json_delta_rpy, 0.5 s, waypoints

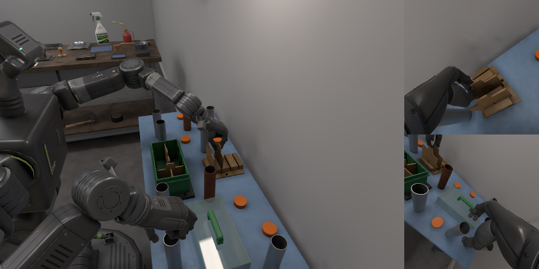R 407 -346 171, 0 0 -100, 98 17 0, 51, tips 15 13 124, 24 80 126, 6 80 125, -10 41 66, -22 39 59. L 643 27 85, 0 0 -100, -100 0 0, 0, tips 15 -41 123, 24 -52 126, 6 -52 124, -10 -40 63, -21 -39 57. Base. Camera 398 -667 659, 21 79 -57, 97 -26 0

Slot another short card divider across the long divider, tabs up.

{"right": {"position": {"x": 0.1, "y": 0.0, "z": 0.0}, "thumb": {"thumb_x": -0.3, "thumb_y": -0.7, "thumb_z": 0.1}, "middle": {"middle_x": 0.0, "middle_y": 0.2, "middle_z": 0.0}, "ring": {"ring_x": 0.0, "ring_y": 0.2, "ring_z": 0.0}, "little": {"little_x": 0.5, "little_y": 0.1, "little_z": -0.2}}, "left": {"position": {"x": -0.8, "y": -0.5, "z": 63.2}, "rotation": {"roll": 0.0, "pitch": 0.1, "yaw": -0.5}, "thumb": {"thumb_x": 9.0, "thumb_y": -48.0, "thumb_z": -37.0}, "index": {"index_x": -8.4, "index_y": 30.0, "index_z": -18.2}, "middle": {"middle_x": -2.0, "middle_y": 25.9, "middle_z": -18.0}, "ring": {"ring_x": 0.1, "ring_y": 0.0, "ring_z": -4.9}, "little": {"little_x": 0.1, "little_y": -0.3, "little_z": -2.6}}, "base": {"forward": 0.1, "left": -0.1, "turn_left": 0.0}}
